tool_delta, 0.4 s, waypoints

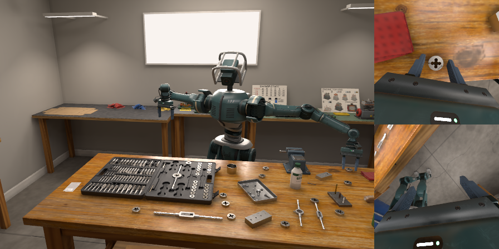R -158 516 1891, 1 100 0, -80 1 60, 110. L 979 734 1480, -13 94 -31, -92 0 39, 54. Base. Camera 756, 0 29 96, 100 1 0

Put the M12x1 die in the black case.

R500500500 L500500501500500500475
